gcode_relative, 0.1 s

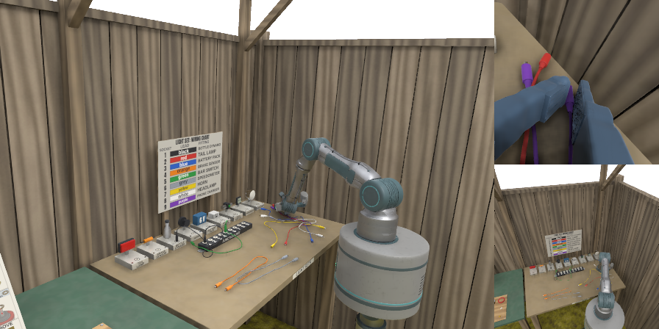R 642 -465 859, 47 -80 -37, -83 -55 13, 10. Base. Camera -196 1503 1619, 48 -85 -23, -87 -50 5

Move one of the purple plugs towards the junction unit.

G91 G1 X0.1 Y2.3 Z10.6 A0.4 B-0.8 C-1.5 S7.9
